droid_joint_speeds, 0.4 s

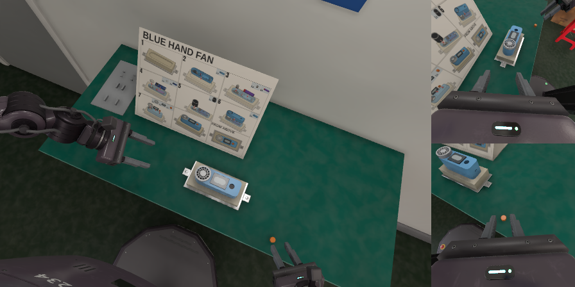R joints 44 104 -115 129 18 0 -129, 295 -306 63, 61 39 -69, 54 -84 0, 30. L joints 91 81 -124 126 -22 10 -126, 381 139 139, 21 -73 -66, -96 -28 0, 57. Torso joints 732. Base. Camera 227 -87 776, 38 9 -92, 38 -92 6

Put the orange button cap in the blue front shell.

[0.00, 0.00, 0.00, 0.00, 0.00, 0.00, 0.00, 0.73, -0.02, 0.05, -0.01, 0.02, 0.04, -0.01, -0.02, 0.48, 0.000, 0.000, 0.000, 0.000]
